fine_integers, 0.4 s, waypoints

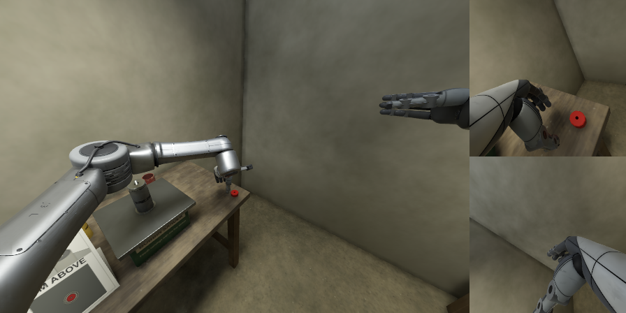R 508 -415 1229, 67 73 -11, 72 -68 -13, 104, tips 9 -10 133, 25 112 135, 7 113 135, -11 113 131. L 729 -12 814, 9 -2 -100, -95 -30 -7, 59, tips 12 -13 134, 25 -88 136, 6 -88 136, -11 -88 131. Base. Camera 146 -10 1302, 87 -7 -50, -8 -100 0
50764,-41508,122923,-18568,-6673,-15604,10370,876,-995,13308,2491,11223,13493,654,11267,13535,-1140,11307,13135,72851,-1152,81418,-25027,18420,-1301,5854,1249,-1347,13407,2477,-8808,13567,630,-8834,13573,-1120,-8844,13142,0,0,0

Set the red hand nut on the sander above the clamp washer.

50732,-41473,122948,-18549,-6700,-15618,10370,877,-993,13308,2491,11221,13493,655,11266,13535,-1140,11305,13136,75071,-5745,79641,-25096,18781,-98,5863,1234,-1357,13407,2479,-8793,13566,633,-8819,13569,-1120,-8829,13140,3,3,2
